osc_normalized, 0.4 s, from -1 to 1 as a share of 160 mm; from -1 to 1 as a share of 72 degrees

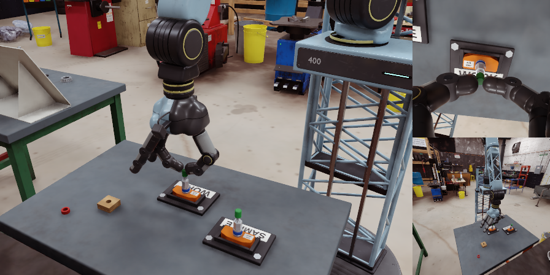R 607 -125 931, -1 1 -100, 29 -96 -1, 5, tips 0 -16 158, 30 107 171, 0 12 160, -30 101 174. Camera 1070 360 1353, -66 -60 -46, -66 75 -2

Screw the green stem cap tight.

[-0.013, -0.002, -0.001, 0.004, -0.001, -0.641, 1.00, 0.000, 0.000, 0.000, 0.000, 0.000, 0.000, 0.000, 0.000, 0.000, 0.000, 0.000, 0.000]
